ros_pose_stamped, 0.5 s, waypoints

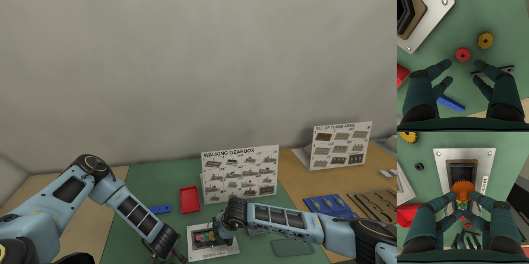R 296 -41 88, -6 16 -99, -95 -32 1, 23, tips 18 -19 131, 19 20 132, -19 6 127, -19 -7 128. L 213 166 47, 5 13 -99, -93 36 0, 39, tips 18 27 131, 19 -28 131, -19 -28 131, -19 28 131. Base. Camera 136 17 780, 74 15 -66, 20 -98 0
right_pose: {position: {x: 0.2958, y: -0.0415, z: 0.0884}, orientation: {x: -0.810, y: 0.580, z: 0.073, w: 0.046}}
right_gripper: {position: 0.0225}
right_thumb: {thumb_x: 0.0183, thumb_y: -0.0185, thumb_z: 0.1314}
right_index: {index_x: 0.0186, index_y: 0.0202, index_z: 0.1316}
right_middle: {middle_x: -0.0186, middle_y: 0.0062, middle_z: 0.1274}
right_ring: {ring_x: -0.0186, ring_y: -0.0069, ring_z: 0.1277}
left_pose: {position: {x: 0.2128, y: 0.1660, z: 0.0466}, orientation: {x: -0.563, y: 0.824, z: 0.040, w: 0.058}}
left_gripper: {position: 0.0388}
left_thumb: {thumb_x: 0.0183, thumb_y: 0.0271, thumb_z: 0.1313}
left_index: {index_x: 0.0186, index_y: -0.0279, index_z: 0.1314}
left_middle: {middle_x: -0.0186, middle_y: -0.0279, middle_z: 0.1310}
left_ring: {ring_x: -0.0186, ring_y: 0.0277, ring_z: 0.1312}
base: {forward: 0.0000, left: 0.0000, turn_left: 0.000}

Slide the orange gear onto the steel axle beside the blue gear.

right_pose: {position: {x: 0.3009, y: -0.0518, z: 0.0831}, orientation: {x: -0.810, y: 0.581, z: 0.072, w: 0.045}}
right_gripper: {position: 0.0076}
right_thumb: {thumb_x: 0.0184, thumb_y: -0.0073, thumb_z: 0.1278}
right_index: {index_x: 0.0186, index_y: 0.0042, index_z: 0.1259}
right_middle: {middle_x: -0.0186, middle_y: 0.0029, middle_z: 0.1259}
right_ring: {ring_x: -0.0186, ring_y: -0.0033, ring_z: 0.1258}
left_gripper: {position: 0.0384}
left_index: {index_x: 0.0186, index_y: -0.0280, index_z: 0.1314}
left_ring: {ring_x: -0.0186, ring_y: 0.0278, ring_z: 0.1311}
base: {forward: 0.0001, left: 0.0001, turn_left: 0.000}
